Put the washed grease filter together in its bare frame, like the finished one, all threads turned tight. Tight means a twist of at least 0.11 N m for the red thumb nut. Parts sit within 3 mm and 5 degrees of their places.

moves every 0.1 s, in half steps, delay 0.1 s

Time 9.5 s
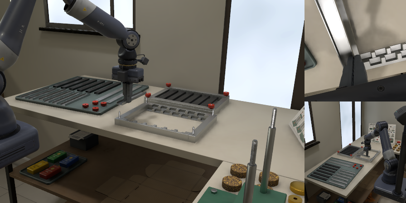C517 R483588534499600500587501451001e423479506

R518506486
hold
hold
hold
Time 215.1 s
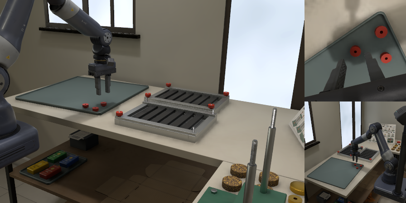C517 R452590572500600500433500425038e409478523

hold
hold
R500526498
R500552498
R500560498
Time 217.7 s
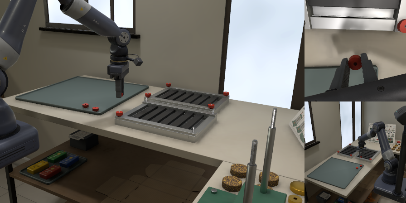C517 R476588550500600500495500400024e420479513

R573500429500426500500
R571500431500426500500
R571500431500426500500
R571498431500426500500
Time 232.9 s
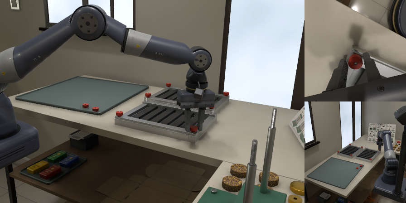C517 R537596491499600500414499449032e456512488

R498498500500388500500
R498498500500388500500
R498498500500388500500
R498498500500388500500
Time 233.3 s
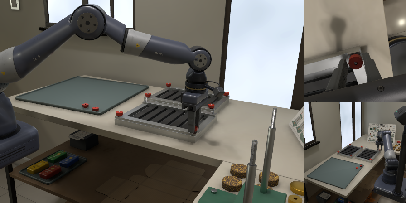C517 R537596491500600499470499404032e456512488

R498498500500388500500
R498498500500388500500
R498498500500388500500
R498498500500390500500
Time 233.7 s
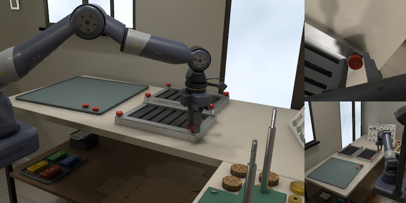C517 R537596491501600499551499414032e456511489

R498498500500390500500
R500498500500388500500
R500498500500388500500
R498500500500388500500
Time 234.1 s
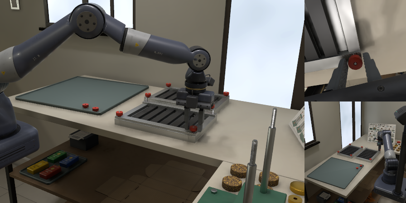C517 R537596491501600500599499490032e456511488

R498498500500390500500
R498498500500404500488
R498498500500478500500
R498498500500562500500
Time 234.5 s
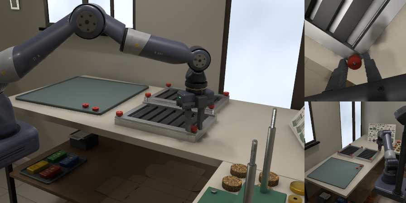C517 R537596491501600500588499548025e456511488

R500498500500606500500
R500498500500612498493
R500498500500614498500
R500498500500614500504
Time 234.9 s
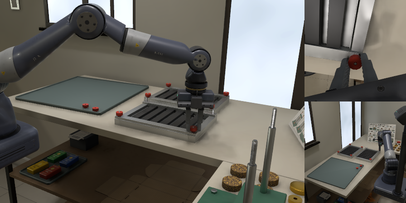C517 R536596491501600500597499476023e456511488

R500498500498612500500
R498498500498610500500
R498498500498612498500
R498498500498612498500
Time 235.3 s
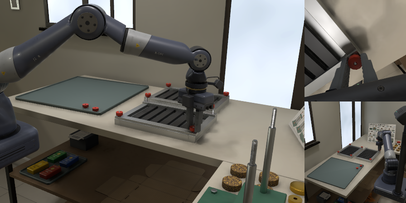C517 R537596491500600499547499412023e456512489

R498498500500612500500
R498498500500608500500
R498498500498582500500
R498498500498554500500
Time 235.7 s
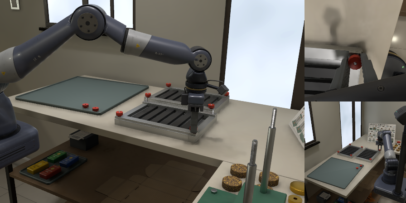C517 R537596491499600499466499406023e456512488

R498498500500540500500
R498498502500538500500
R498498502500536500500
R498498502500540500500
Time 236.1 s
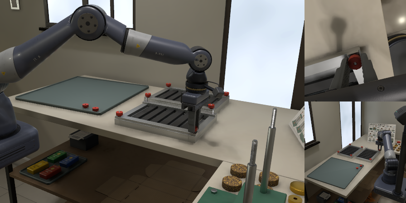C517 R536596491499600500440499420023e456512488

R498498502498568500500
R498498502498596500500
R498498502500608500500
R498498502500610500500
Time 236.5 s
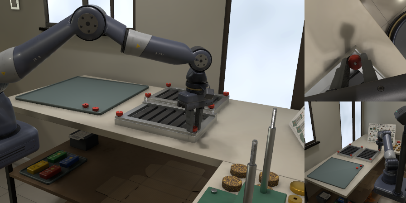C517 R536596490499600500404499471023e456512488

R498498502500612500500
R498498502500612498500
R500498502500612498500
R500498502500606500500
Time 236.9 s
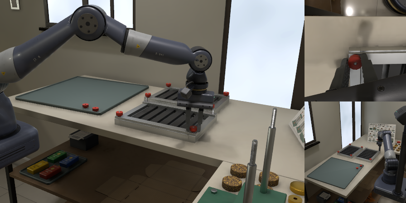C517 R536596490499600501414499551023e456512488

R500498502500580500500
R500498502500554500500
R500496502500540498500
R500496502500536498500
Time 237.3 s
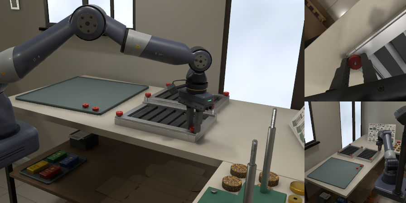C517 R536596491499600501447499585023e456512488

R500496502500536500500
R500496502500534500500
R500496502500522498500
hold
